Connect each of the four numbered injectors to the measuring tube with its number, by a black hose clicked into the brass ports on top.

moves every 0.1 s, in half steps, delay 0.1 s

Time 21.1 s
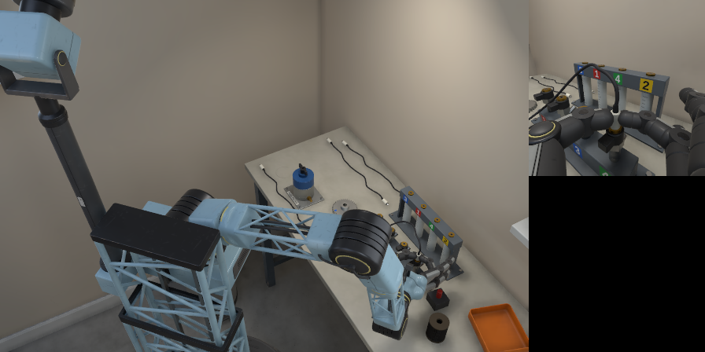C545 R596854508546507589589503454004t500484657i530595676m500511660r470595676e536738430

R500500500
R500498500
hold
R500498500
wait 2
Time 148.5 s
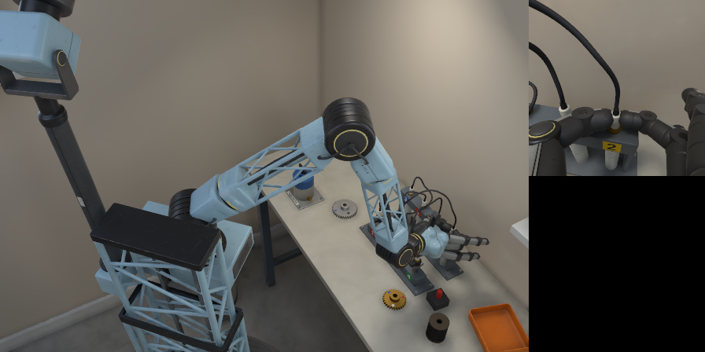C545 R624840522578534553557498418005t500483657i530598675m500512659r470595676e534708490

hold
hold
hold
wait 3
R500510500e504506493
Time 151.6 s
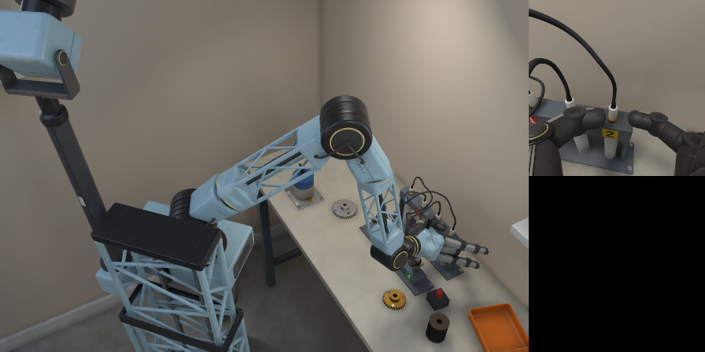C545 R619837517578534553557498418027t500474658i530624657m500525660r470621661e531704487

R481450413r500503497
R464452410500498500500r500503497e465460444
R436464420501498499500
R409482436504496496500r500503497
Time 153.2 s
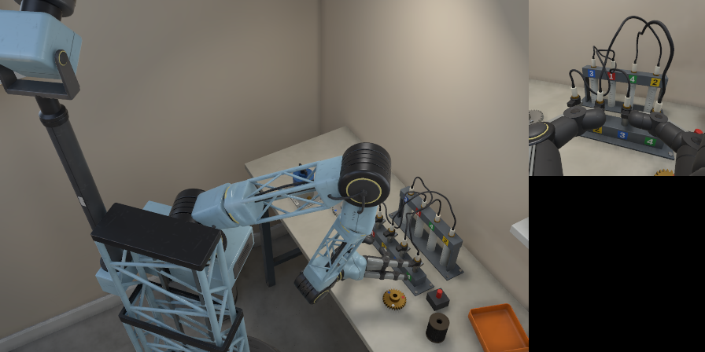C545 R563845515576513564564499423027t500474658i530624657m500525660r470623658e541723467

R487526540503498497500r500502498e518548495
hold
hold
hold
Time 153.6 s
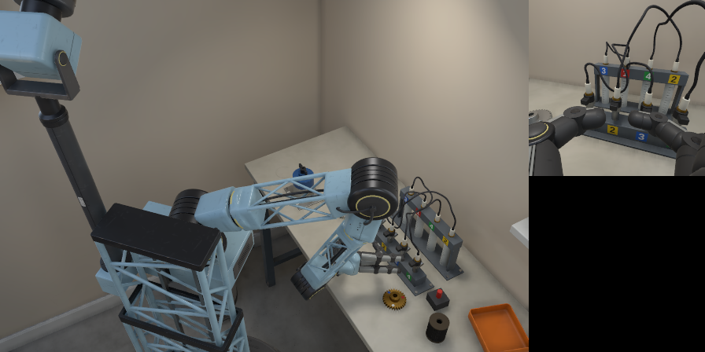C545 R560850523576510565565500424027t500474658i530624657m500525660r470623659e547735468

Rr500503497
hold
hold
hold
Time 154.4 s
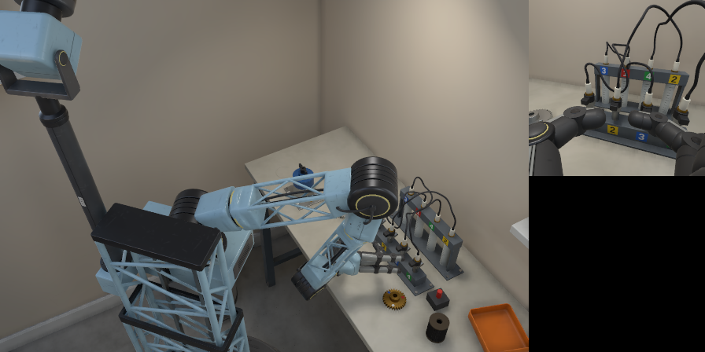C545 R560850523575510565565500424027t500474658i530624657m500525660r470622659e546735468

done
